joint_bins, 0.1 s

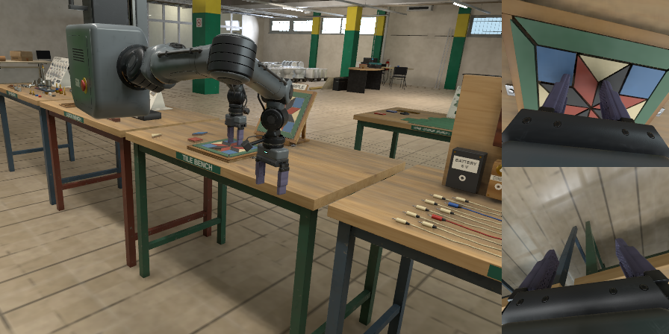R joints -24 100 8 122 -72 0 125, 332 -450 55, 0 0 -100, 0 100 0, 94. L joints 96 15 -115 66 -70 14 -27, 597 140 34, 1 0 -100, 18 -98 0, 50. Torso joints 401. Base. Camera -388 -1309 460, 57 76 -30, 81 -59 5

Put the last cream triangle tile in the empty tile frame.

128 128 128 128 128 128 128 255 130 131 129 133 127 127 129 136 128 128 128 128
